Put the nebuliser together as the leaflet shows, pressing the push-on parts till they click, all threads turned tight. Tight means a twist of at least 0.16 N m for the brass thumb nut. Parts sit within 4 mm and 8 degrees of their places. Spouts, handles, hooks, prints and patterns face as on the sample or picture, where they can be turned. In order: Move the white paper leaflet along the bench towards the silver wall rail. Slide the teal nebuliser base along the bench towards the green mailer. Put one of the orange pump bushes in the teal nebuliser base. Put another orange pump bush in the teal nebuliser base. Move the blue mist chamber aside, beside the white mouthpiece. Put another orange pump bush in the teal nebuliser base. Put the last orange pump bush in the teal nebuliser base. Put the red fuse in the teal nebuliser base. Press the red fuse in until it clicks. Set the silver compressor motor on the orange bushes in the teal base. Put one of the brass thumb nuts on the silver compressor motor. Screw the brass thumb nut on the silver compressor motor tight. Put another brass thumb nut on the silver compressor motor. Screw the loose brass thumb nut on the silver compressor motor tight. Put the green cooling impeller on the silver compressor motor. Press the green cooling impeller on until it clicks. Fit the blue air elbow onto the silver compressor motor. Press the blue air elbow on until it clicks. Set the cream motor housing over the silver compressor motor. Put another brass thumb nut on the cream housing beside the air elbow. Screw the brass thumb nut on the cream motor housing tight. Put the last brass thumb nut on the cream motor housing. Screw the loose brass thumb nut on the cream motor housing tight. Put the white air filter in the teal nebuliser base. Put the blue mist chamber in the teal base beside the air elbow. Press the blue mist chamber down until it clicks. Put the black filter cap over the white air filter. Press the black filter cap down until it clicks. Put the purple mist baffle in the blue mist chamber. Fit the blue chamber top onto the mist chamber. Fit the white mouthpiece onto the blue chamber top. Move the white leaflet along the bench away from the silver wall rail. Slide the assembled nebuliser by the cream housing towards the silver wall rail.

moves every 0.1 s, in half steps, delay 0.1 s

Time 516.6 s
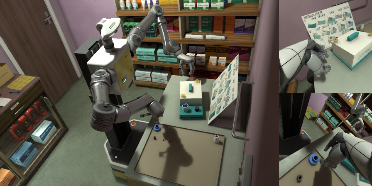C541 R482775492501600501502499600020t514525634i517576635m507547580r489544571e430676418 L544768596495593463409512540031t515473634i526426635m507426635r489456571e501687701

R487532494498494501500
hold
hold
R496498501
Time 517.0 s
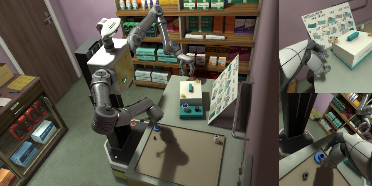C541 R480781491500600500498500600020t514525634i517576635m507547580r489544571e430680418 L544768596495593463409511540031t515473634i526426635m507426635r489456571e501687701

hold
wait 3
R501500502
Re510496503
hold
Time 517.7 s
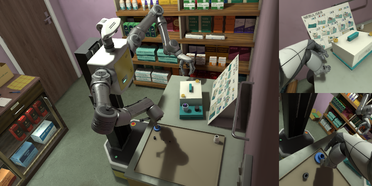C541 R479781491500600500498500600020t514525634i517576635m507547580r489544571e431680418 L544768596495593463409512540031t515473634i526426635m507426635r489456571e501687701

hold
hold
R496512500
R496526501t500501500
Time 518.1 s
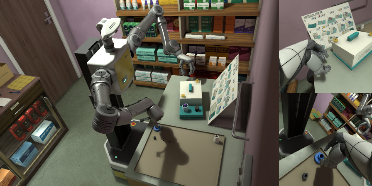C541 R480781491500600500498500600020t514525634i517576635m507547580r489544571e431679418 L544768596495593463409511540031t515473634i526426635m507426635r489456571e501687701

R498530501t501504500i500497500
R500522500i500493500
R498512501t501504500i500492500
R498504501t500503500i499497500
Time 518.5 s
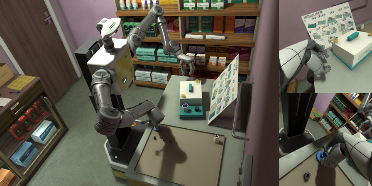C541 R480786491500600500498500600016t515528634i517573635m507547580r489544571e433683418 L544768596495593463409511540031t515473634i526426635m507426635r489456571e501687701

Ri500497500
R497500499500498500500t501503500
hold
R498498501500500500500t500501500
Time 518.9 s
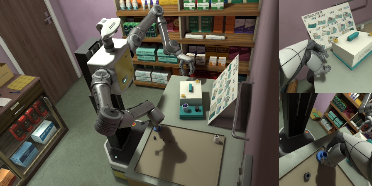C541 R480787491500600500498500600011t515531634i517569635m507547580r489544571e434683418 L544768596495593463409512540031t515473634i526426635m507426635r489456571e501687701

Rt500506498i500493498m500500498r500500498
Rt501511497i502488496m500500496r500500497
R498498501t501513497i502487496r500500497
R500484500t501513497m500500497r500500497
